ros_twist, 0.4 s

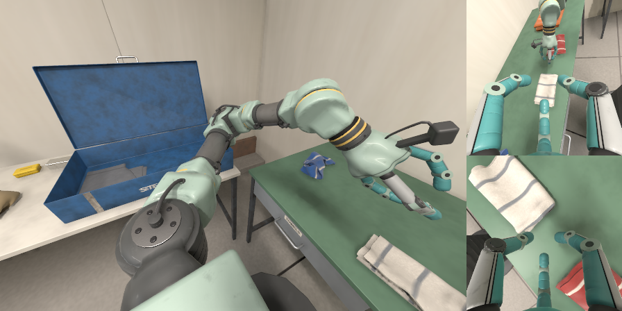R 584 -200 922, 28 33 -90, 37 -90 -22, 40, tips 0 -28 147, 24 14 147, -24 14 147. L 439 62 1171, 42 -73 -53, -86 -52 3, 50, tips 0 33 147, 28 -16 147, -28 -16 147. Base. Head 60 35. Camera 65 68 1387, 41 71 -57, 87 -50 0

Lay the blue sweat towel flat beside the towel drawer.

right_twist: {linear: {x: 0.003, y: 0.004, z: -0.001}, angular: {x: -0.01, y: 0.01, z: 0.00}}
right_gripper: {position: 0.040}
right_thumb: {thumb_x: 0.000, thumb_y: 0.000, thumb_z: 0.000}
right_index: {index_x: 0.000, index_y: 0.000, index_z: 0.000}
right_middle: {middle_x: 0.000, middle_y: 0.000, middle_z: 0.000}
left_twist: {linear: {x: 0.004, y: 0.005, z: -0.002}, angular: {x: -0.01, y: 0.01, z: 0.00}}
left_gripper: {position: 0.050}
left_thumb: {thumb_x: 0.000, thumb_y: 0.000, thumb_z: 0.000}
left_index: {index_x: 0.000, index_y: 0.000, index_z: 0.000}
left_middle: {middle_x: 0.000, middle_y: 0.000, middle_z: 0.000}
cmd_vel: {linear: {x: 0.125, y: 0.198}, angular: {z: 0.273}}
head: {pan: 0.00, tilt: 0.00}
